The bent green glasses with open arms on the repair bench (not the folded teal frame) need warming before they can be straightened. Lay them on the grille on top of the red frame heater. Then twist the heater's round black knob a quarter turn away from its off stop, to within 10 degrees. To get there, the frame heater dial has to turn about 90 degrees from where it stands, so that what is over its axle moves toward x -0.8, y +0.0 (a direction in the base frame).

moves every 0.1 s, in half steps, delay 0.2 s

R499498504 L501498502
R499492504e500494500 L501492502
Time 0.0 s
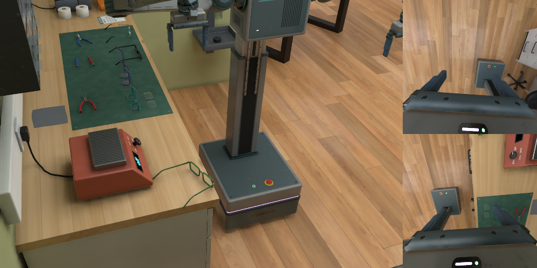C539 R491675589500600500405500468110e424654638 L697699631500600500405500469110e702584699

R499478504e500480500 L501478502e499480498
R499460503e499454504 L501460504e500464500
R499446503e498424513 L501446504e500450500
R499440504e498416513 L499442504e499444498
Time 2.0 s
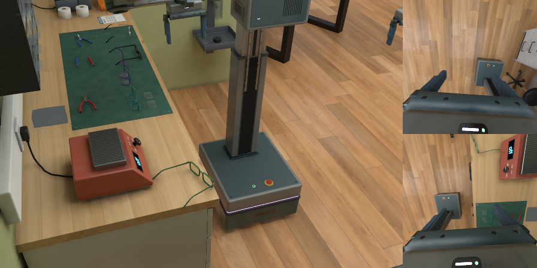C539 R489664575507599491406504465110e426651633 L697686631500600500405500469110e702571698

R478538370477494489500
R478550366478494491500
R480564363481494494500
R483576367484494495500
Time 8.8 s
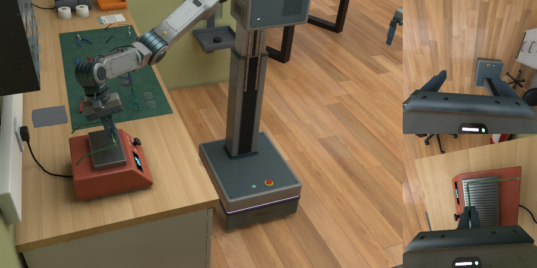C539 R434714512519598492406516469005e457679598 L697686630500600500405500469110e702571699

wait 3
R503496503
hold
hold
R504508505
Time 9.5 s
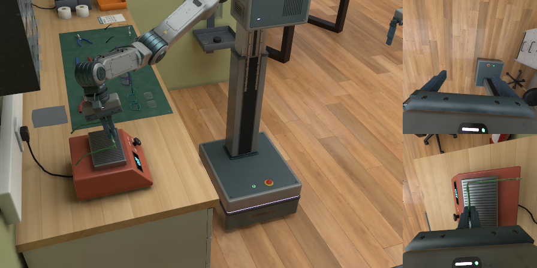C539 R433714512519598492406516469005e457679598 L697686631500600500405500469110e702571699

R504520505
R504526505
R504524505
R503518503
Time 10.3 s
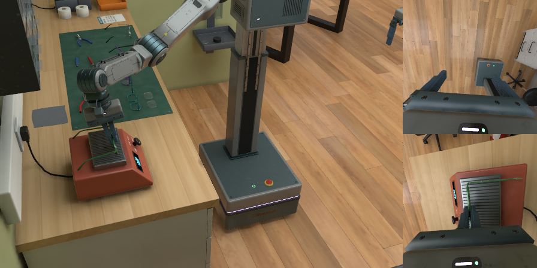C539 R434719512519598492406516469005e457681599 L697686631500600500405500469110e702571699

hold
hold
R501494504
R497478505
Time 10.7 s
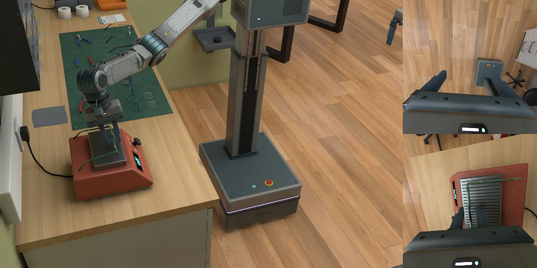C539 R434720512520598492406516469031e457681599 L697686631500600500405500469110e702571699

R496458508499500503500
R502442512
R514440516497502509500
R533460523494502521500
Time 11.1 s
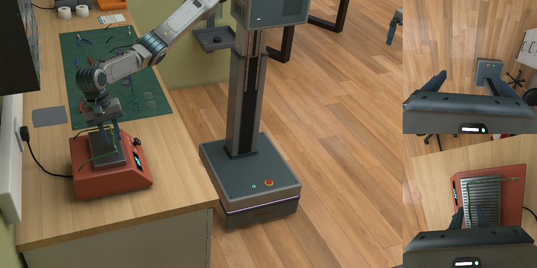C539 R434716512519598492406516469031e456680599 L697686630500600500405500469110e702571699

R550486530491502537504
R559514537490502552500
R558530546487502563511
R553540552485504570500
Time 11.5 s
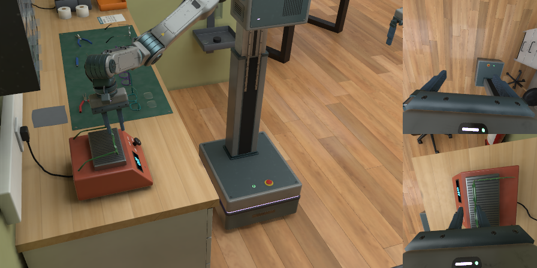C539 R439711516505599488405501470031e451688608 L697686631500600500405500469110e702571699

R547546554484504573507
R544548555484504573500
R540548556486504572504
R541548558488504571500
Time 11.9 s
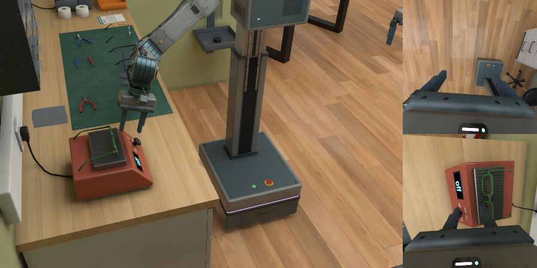C539 R448718524464591480412459474048e451701619 L697686631500600500405500469110e702571699

R538548557489504567500
R527548548491504549500
R510544535496504531500
R498530520
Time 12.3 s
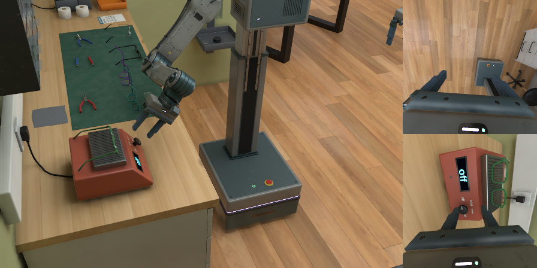C539 R454727533430567475436426480052e463720628 L697686631500600500405500469110e702571699

hold
R497504503
hold
hold
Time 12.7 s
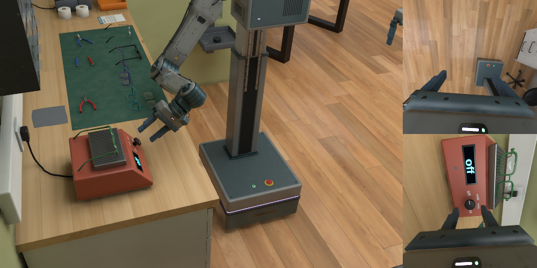C539 R455732536424560475443420481052e465723631 L697686631500600500405500469110e702571699

hold
R489506497500500500495
R475516494500500500490
R463526491
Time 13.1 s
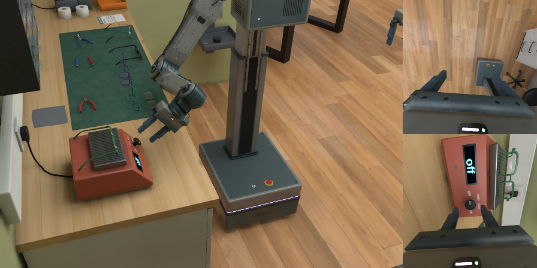C539 R455732536424560476443420481052e465723631 L697687631500600500405500469110e702571699

R461528490498500501488
R465524491
R475516494
R487508498
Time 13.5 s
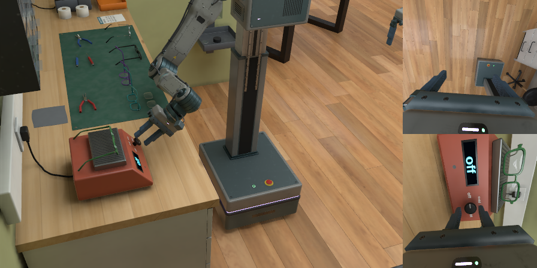C539 R449737534424560476443420482040e462722632 L697686631500600500405500469110e702571699

hold
hold
R501496502500500500460
hold
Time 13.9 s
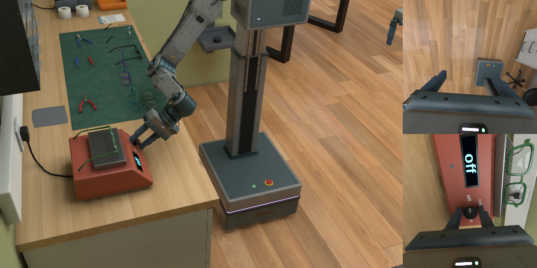C539 R447739533424560475443420482040e462722632 L697686631500600500405500469110e702571699

hold
hold
hold
hold
R501498504499500498500
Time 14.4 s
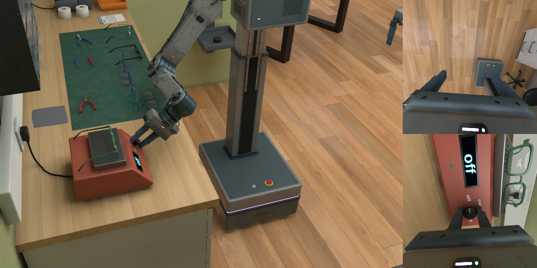C539 R446739533424560475443420482032e462722632 L697686631500600500405500469110e702571699

R501498504491506497500
R501498504478516492500
R501498504457534485500
R501498504436550479500
R501500504422564473500
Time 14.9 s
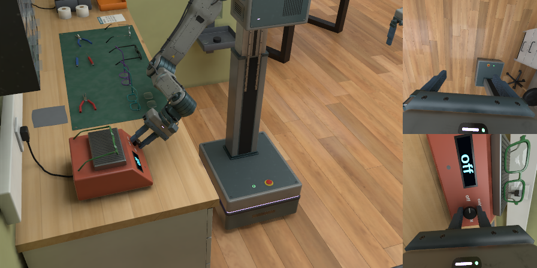C539 R446739533424560475439421495032e462721632 L697686631500600500405500469110e702571699

R501500504414568470500
R501500504412572470500
R503500503410572469500
R503500503412570470500
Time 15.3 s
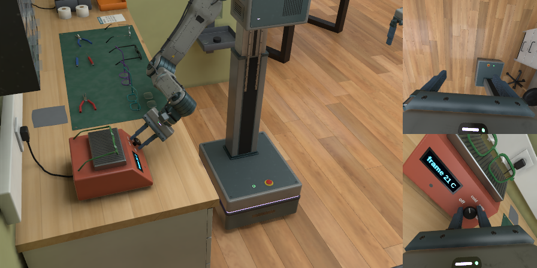C539 R446738533424560475438443553032e462721632 L697686631500600500405500469110e702571699

R503500503417566473500
R503502503434552478500
R503502501452538482500
R503502501473522490500
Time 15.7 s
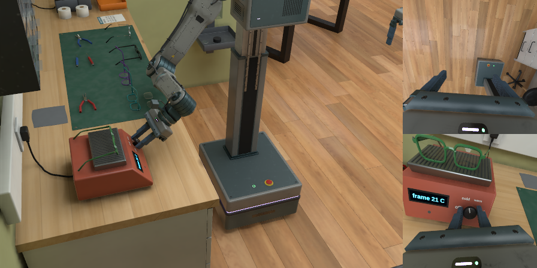C539 R446738534424560475460487591032e462721632 L697686631500600500405500469110e702571699

hold
hold
R504502501
hold
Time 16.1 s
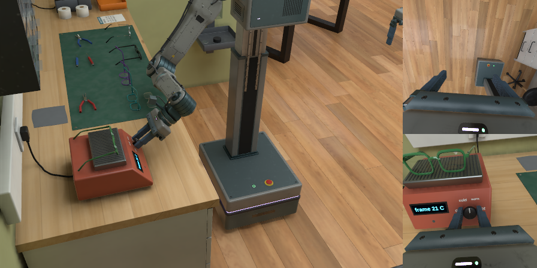C539 R446738534424560475469500595032e462721632 L697686631500600500405500469110e702571699

hold
R504502501499500498517
hold
hold
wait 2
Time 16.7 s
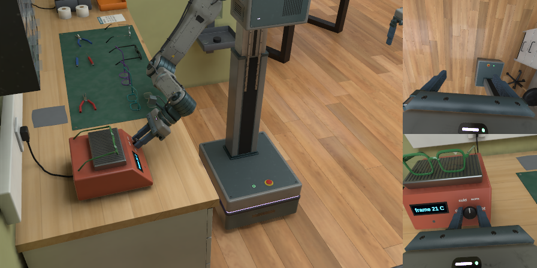C539 R447739533424560475469500595048e462722632 L697686631500600500405500469110e702571699

hold
R504490507500500500512
R518480511
R539464516500500500530
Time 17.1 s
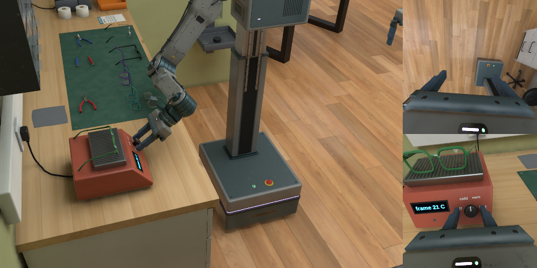C539 R447739533424560475469500595061e462722632 L697686631500600500405500469110e702571699

R564448521
R573440524500500500529
R573440524
R556454521
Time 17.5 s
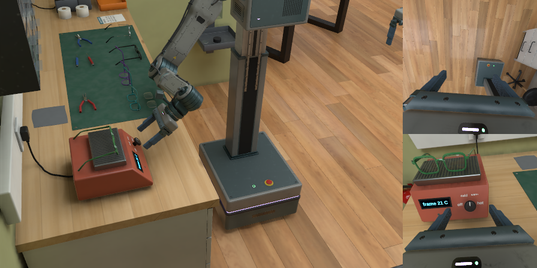C539 R456732536424560475468500595110e465724631 L697686631500600500405500469110e702571699

R530472513
R511488507
hold
hold
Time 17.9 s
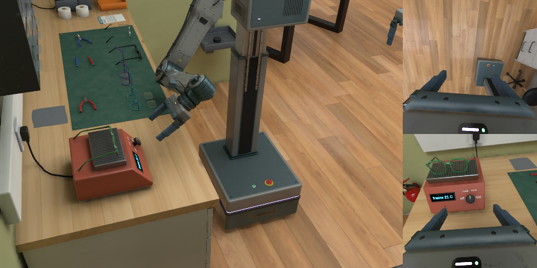C539 R463726539424560475468500595110e470726629 L697687631500600500405500469110e702571699

hold
hold
hold
R499498503
hold
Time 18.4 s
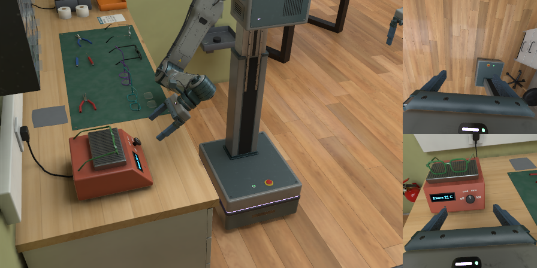C539 R463726539424560475469500595110e470726629 L697686631500600500405500469110e702571699

hold
R498498501
hold
hold
hold
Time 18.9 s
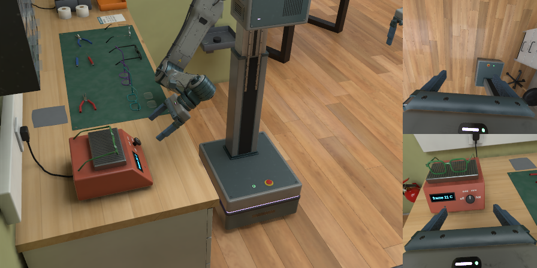C539 R463726539424560475469500595110e470726629 L697686631500600500405500469110e702571699

hold
hold
hold
hold
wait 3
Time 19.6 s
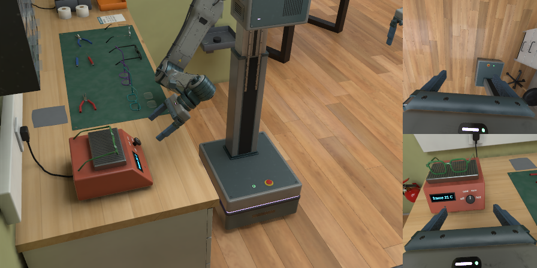C539 R463726539424560475469500595110e470726629 L697686631500600500405500469110e702571699

hold
hold
hold
hold
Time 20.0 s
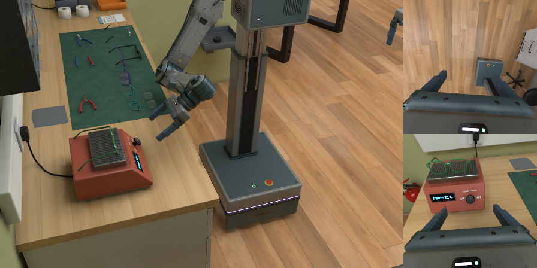C539 R463726539424560475469500595110e470726629 L697686631500600500405500469110e702571699

done
